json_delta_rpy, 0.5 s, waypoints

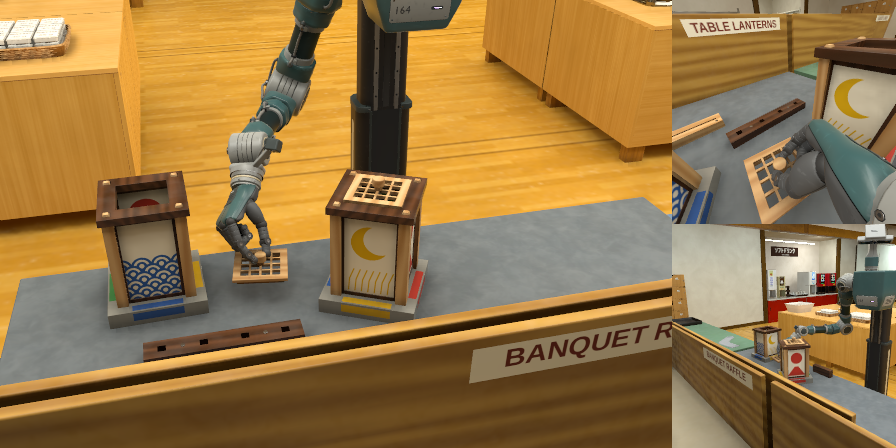R 418 -394 75, 55 33 -77, 55 -83 3, 8, tips 15 30 124, 15 61 125, 7 45 63, -10 41 56, -22 41 51. Base. Camera 1522 -503 800, -83 20 -51, 23 97 0

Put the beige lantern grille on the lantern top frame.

{"arm": {"position": {"x": 0.0, "y": 0.0, "z": 40.0}, "rotation": {"roll": 0.3, "pitch": -0.1, "yaw": -0.6}, "grip": 0.00, "thumb": {"thumb_x": 0.5, "thumb_y": 10.9, "thumb_z": -3.0}, "index": {"index_x": 1.3, "index_y": -10.3, "index_z": -3.1}, "middle": {"middle_x": 0.0, "middle_y": 0.2, "middle_z": -0.4}, "ring": {"ring_x": 0.0, "ring_y": 2.0, "ring_z": 0.0}, "little": {"little_x": 0.0, "little_y": 1.0, "little_z": 0.0}}, "base": {"forward": -0.2, "left": 0.1, "turn_left": 0.0}}
